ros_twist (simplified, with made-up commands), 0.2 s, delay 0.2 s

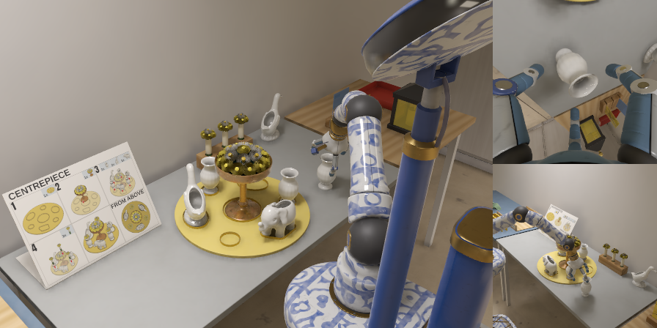R 498 -520 142, 30 -30 -91, 63 -65 42, 104, tips 0 -60 147, 52 30 147, -51 30 147. Base. Camera -332 894 1130, 55 -64 -53, -75 -66 1

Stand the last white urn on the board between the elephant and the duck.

twist: {linear: {x: 0.006, y: -0.021, z: -0.078}, angular: {x: 0.00, y: 0.00, z: -0.02}}
gripper: {position: 0.104}
thumb: {thumb_x: 0.000, thumb_y: 0.000, thumb_z: 0.000}
index: {index_x: 0.000, index_y: 0.000, index_z: 0.000}
middle: {middle_x: 0.000, middle_y: 0.000, middle_z: 0.000}
cmd_vel: {linear: {x: 0.000, y: 0.000}, angular: {z: 0.00}}
